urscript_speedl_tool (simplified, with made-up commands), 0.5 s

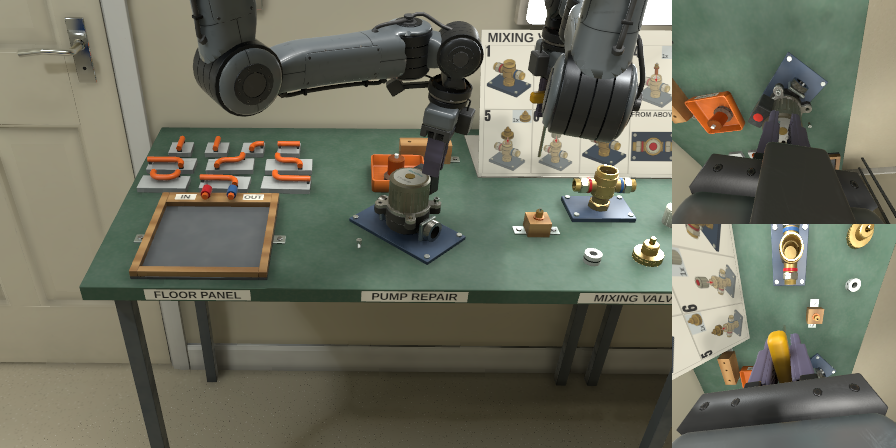R 379 503 1085, 0 100 0, 16 0 -99, 21. L 168 557 994, -9 99 5, -38 1 -92, 17. Base. Camera 701, 0 56 83, 100 0 0

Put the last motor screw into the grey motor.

right: speedl(in_tool([0.000, 0.000, 0.000, 0.00, 0.00, 0.00]), a=5)
right: rq_move(215)
left: speedl(in_tool([-0.159, 0.134, 0.026, -0.04, 0.16, -0.65]), a=5)
left: rq_move(210)
set_base([0.000, 0.000, 0.000])
